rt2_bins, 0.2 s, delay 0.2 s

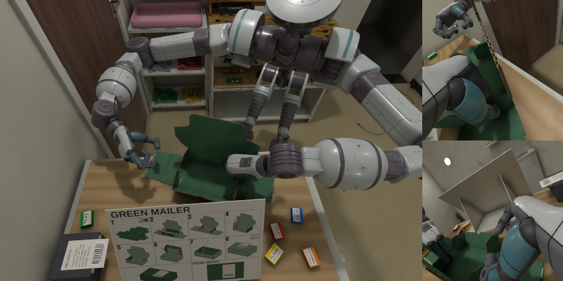R 734 -280 119, -29 85 -43, 93 36 9, 27, tips 24 25 133, 25 91 135, 9 55 93. L 652 -7 49, -15 -4 -99, -19 98 -1, 0, tips 22 -48 153, 25 -64 155, 9 -56 78. Base. Camera 1091 73 818, -56 -24 -79, -40 91 1

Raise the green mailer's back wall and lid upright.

0 127 127 122 133 136 116 197 128 128 128 128 128 128 128 128 128 128 128 128 128 128 128 255 128 128 128 128 128 128 128 128 128 128 128 128
